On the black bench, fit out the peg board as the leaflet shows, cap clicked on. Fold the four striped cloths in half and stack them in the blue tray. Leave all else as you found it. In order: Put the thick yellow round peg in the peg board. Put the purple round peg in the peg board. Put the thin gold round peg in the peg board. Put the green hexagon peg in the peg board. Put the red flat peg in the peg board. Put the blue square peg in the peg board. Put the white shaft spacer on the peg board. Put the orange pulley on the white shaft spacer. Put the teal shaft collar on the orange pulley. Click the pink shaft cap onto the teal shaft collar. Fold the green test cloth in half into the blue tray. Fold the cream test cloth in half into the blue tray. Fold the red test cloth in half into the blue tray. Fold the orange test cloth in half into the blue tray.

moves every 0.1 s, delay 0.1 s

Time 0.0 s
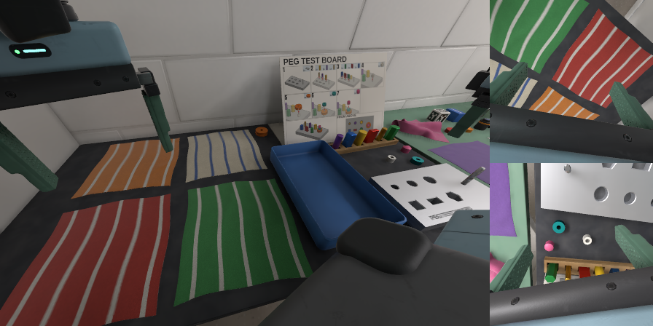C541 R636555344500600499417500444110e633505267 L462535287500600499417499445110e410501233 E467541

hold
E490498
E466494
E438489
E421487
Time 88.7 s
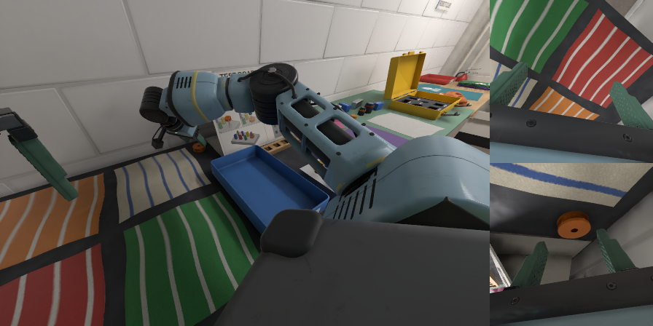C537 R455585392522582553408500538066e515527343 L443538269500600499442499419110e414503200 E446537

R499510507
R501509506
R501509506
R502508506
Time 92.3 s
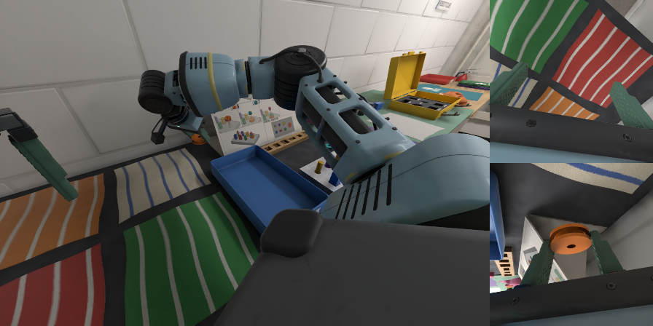C537 R465570376521582553407499538049e531517345 L443538269500600499442500419110e414503200 E446537

R532482477
R534483480500501499500
R530486484e527488498
R524489487e521485495
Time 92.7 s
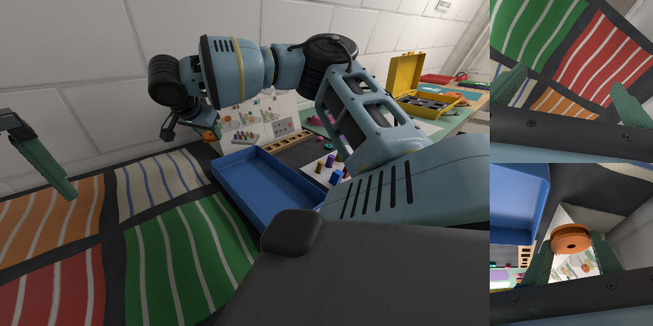C537 R478563367521582553407499538049e544512345 L443538269500600499442500419110e414503200 E446537

R516492491e515488495
R510495494e508492496
Re504496498
hold
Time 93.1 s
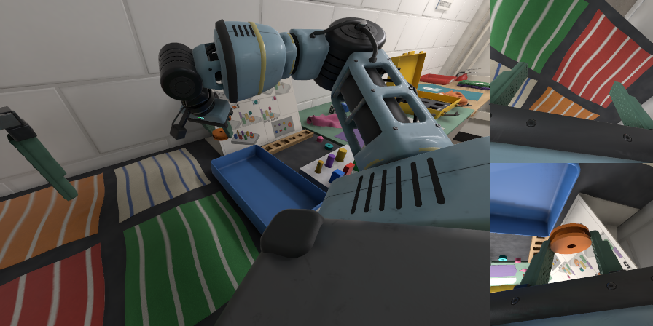C537 R485559363522582553408500538049e548508344 L443537269500600499442500419110e414503200 E446537

hold
hold
hold
R501499501500499500500
R502499502
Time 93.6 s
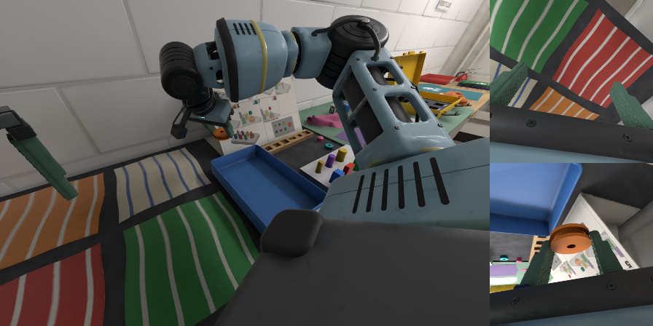C537 R485559363522582553407500538049e548508344 L443537269500600499442499419110e414503200 E446537

R503498502500498500500
R504498503500498500500e507496498
R506497504500498500500e509494497
R506496505500497500500e510496498
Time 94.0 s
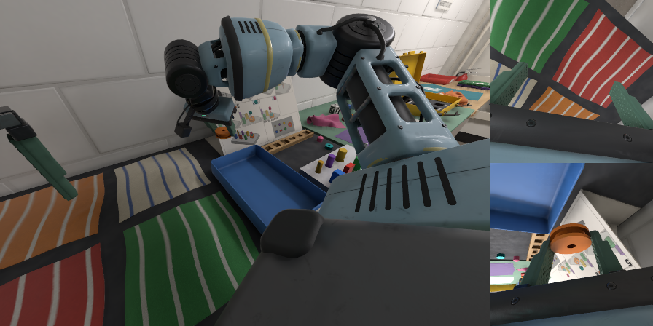C537 R486558365520582553406500535049e551507343 L443537269500600499442499419110e414503200 E446537

R507495506500496500500e512497498
R508495506500496500500e514496497
R510495506500496500500e515497497
R511494507500495500500e516497497
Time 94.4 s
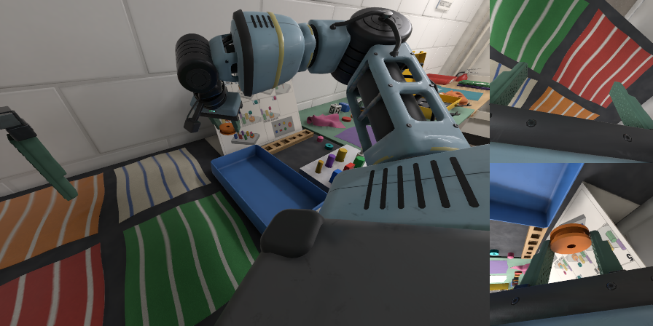C537 R490556367517582554404500530049e557506342 L443537269500600499442499419110e414503200 E446537

R511494508500495500500e517496496
R512493508500495500500e518497496
R513493508500495500500e519499496
R514493508500495500500e520499495
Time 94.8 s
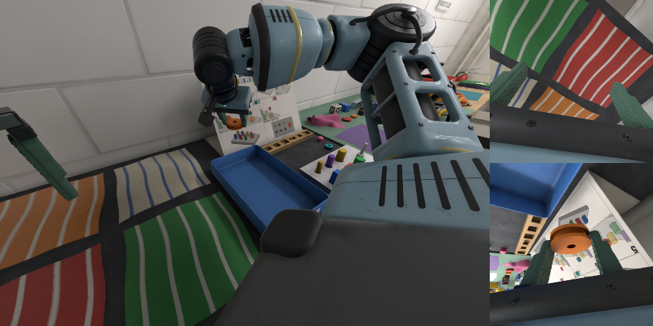C537 R495554370512582555402500522049e565505341 L443538269500600499442500419110e414503200 E446537

R515493508501494500500e521499494
R515492508501494500500e521500494
R516492508500494500500e521501494
R516492508500494499500e521502494
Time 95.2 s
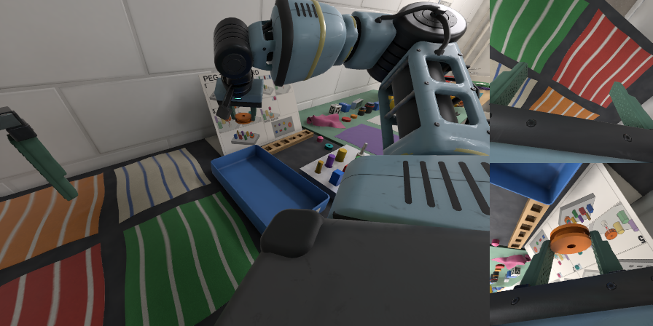C537 R501551374507582557401499513049e574505338 L443538269500600499442500419110e414503200 E446537

R517492507500494499500e521503493
R517493506500494500500e522504493
R516493506500494500500e521504493
R517493507500494500500e520505493
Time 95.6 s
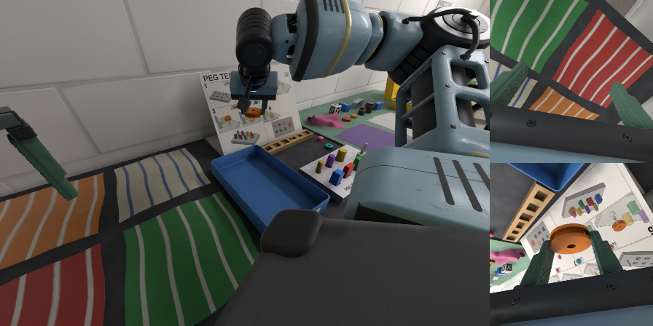C537 R508548377502582557400500503049e583507335 L443538269500600499442500419110e414503200 E446537

R517494506500494500500e520507492
R516493505500494500500e519507492
R516493505500494499500e518507493
R516494505500494499500e518506492
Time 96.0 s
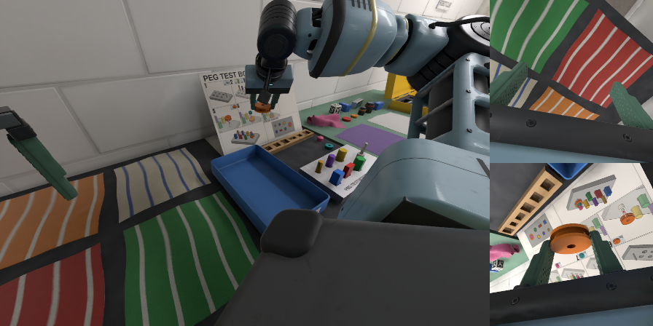C537 R515545379496582557400500493049e592510332 L443537269500600499442500419110e414503200 E446537

R516495504500494500500e518506491
R516495504500494500500e517507491
R516494503500494500500e517506490
R517495503500493500500e516504488
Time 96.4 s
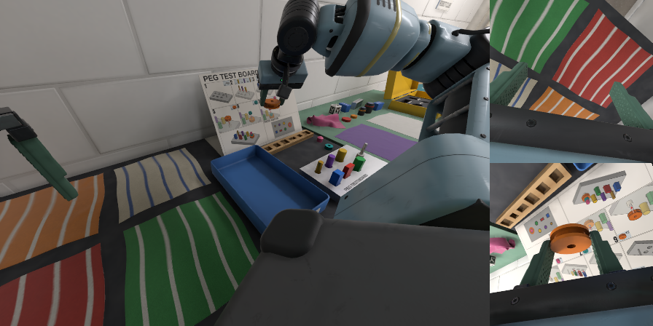C537 R522543381490582556401500484049e599513328 L443538269500600499442500419110e414503200 E446537

R518495503500493500500e518502485
R520495503500492499500e519500482
R523494503500490499500e520500479
R526494503500488500500e522501476
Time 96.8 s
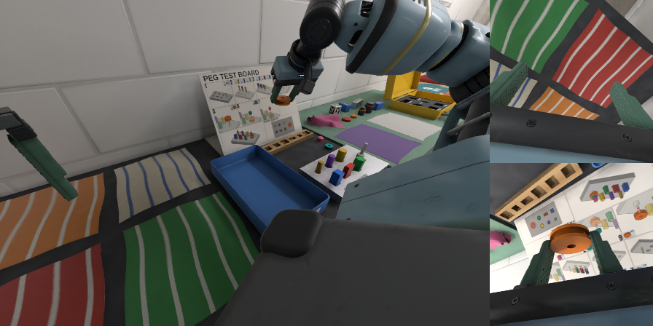C537 R530541382484582555404500471049e608514321 L443538269500600499442500419110e414503200 E446537

R529495503500487500500e522501473
R531496502500486500500e521501471
R530497500500485500500e518502473
R529497500500485500500e516503476
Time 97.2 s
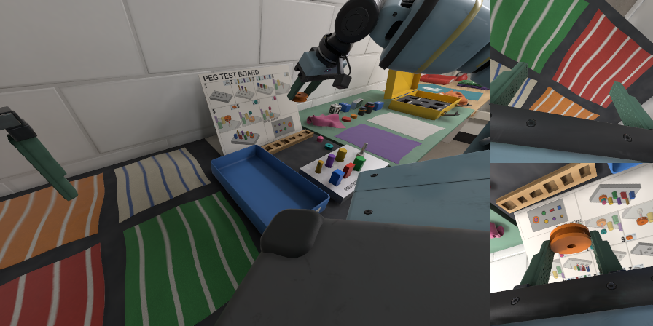C537 R543539383472582550413500451049e617515309 L443537269500600499442500419110e414503200 E446537

R528499499500485499500e513503479
R527501498500485499500e511504481
R527502498500486500500e509504484
R526502498500486500500e508504486
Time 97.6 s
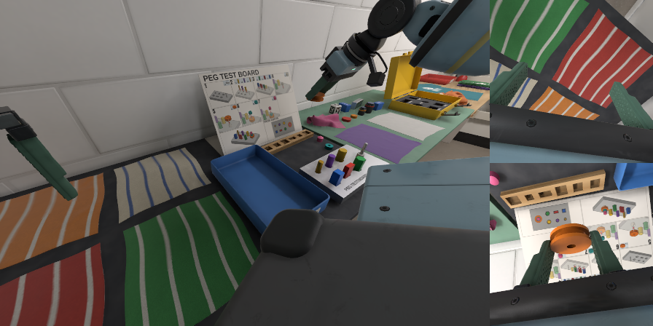C537 R555539382462582543425500433049e622517301 L443537269500600499442500419110e414503200 E446537

R525503497500485499500e506503489
R525505496500485499500e506504489
R524506495500485500500e505505492
R525507495500485500500e504504493
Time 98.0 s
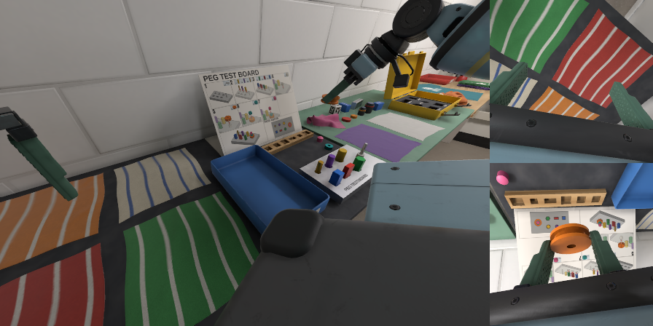C537 R565541381453582533442500418049e625519296 L443538269500600499442500419110e414503200 E446537

R524507495500485500500e503503495
R523508495500486499500e502502496
R522510494500486499500e501501497
R522511494500486500500e501501497
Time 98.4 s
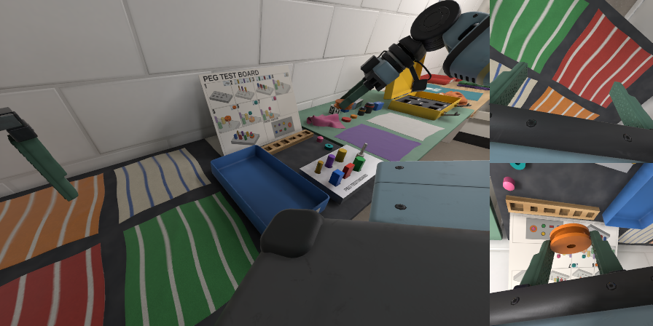C537 R575545379447582522461500408049e626520294 L443538269500600499442499419110e414503200 E446537

R521512494500487500500e500499500
R520513494500487499500e500500500
R519513494500487499500e500500501
R517513494500488500500e500501502
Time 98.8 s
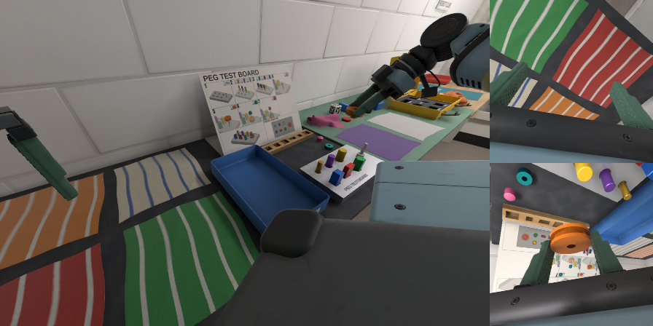C537 R584550376444582512480500402049e626520294 L443538269500600499442500419110e414503200 E446537

R517514494499489500500e499501502
R515515494499489500500e499501503
R514515494500490500500e500501502
R513514494500491500500e500501502
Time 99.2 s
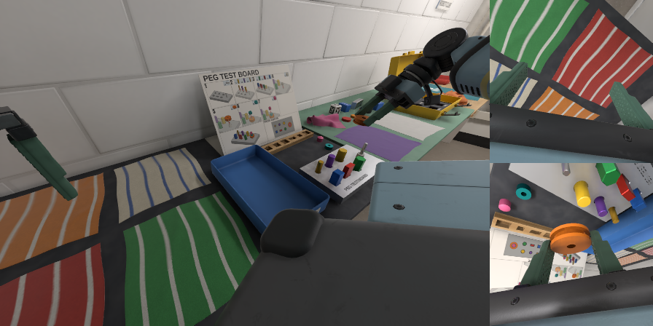C537 R591556373442582502496500400049e626521295 L443538269500600499442500419110e414503200 E446537

R512514495500491499500e499502503
R510513496500492499500e499502503
R508513496500493500500e500502503
R507512496500494500500e500501502
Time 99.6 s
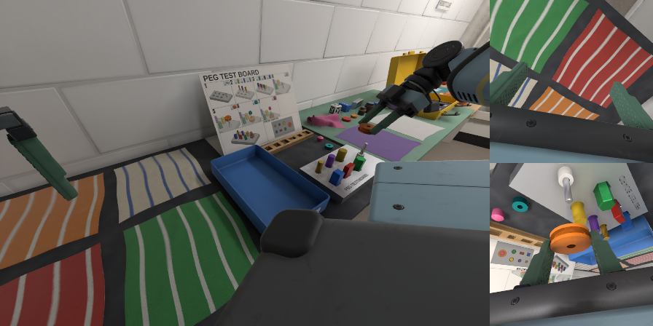C537 R595562371443582495508500400049e626522296 L443538269500600499442500419110e414503200 E446537

R506510497500495500500e499500502
R505509497500496500500
R504507498500496500500
R503505498500497500500
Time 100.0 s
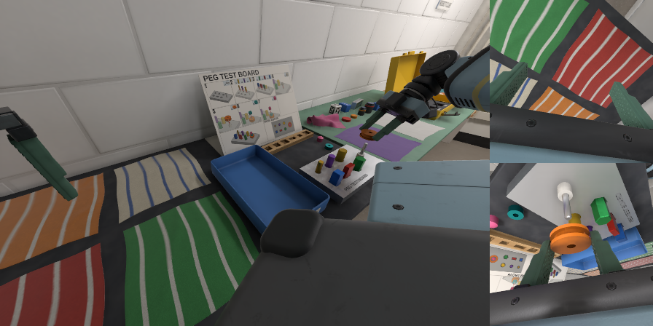C537 R598566370443582491515500401049e625523297 L443538269500600499442499419110e414503200 E446537

R502503499
hold
hold
hold
R500502500
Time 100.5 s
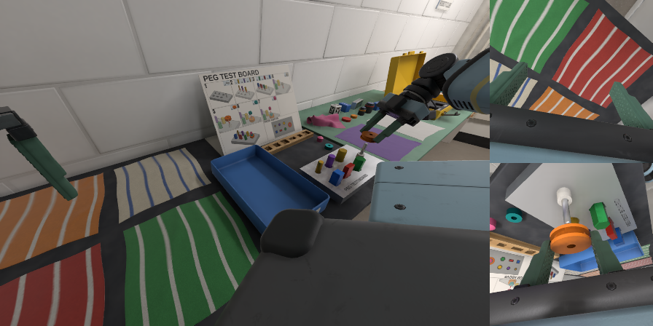C537 R598567370443582490516500401049e626523297 L443538269500600499442499419110e414503200 E446537

R500503500
R500504500
R500505500
R500506500
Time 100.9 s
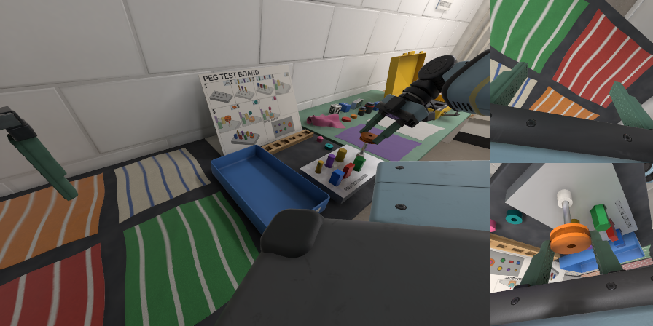C537 R598569370443582491516500401049e626524297 L443538269500600499442499419110e414503200 E446537

R500505500
R501505500
R501505500
R500505500
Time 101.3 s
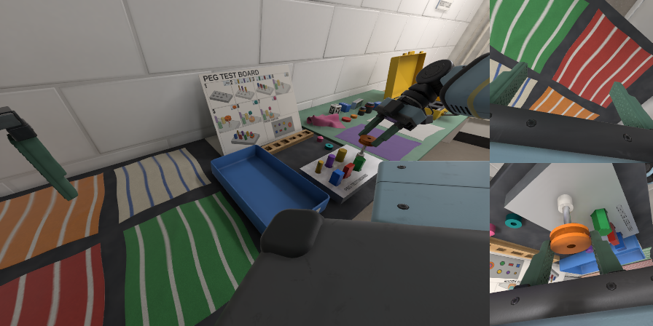C537 R598571370443582491516500401049e626525297 L443538269500600499442499419110e414503200 E446537

R500505500
R500504500
R500504500
hold
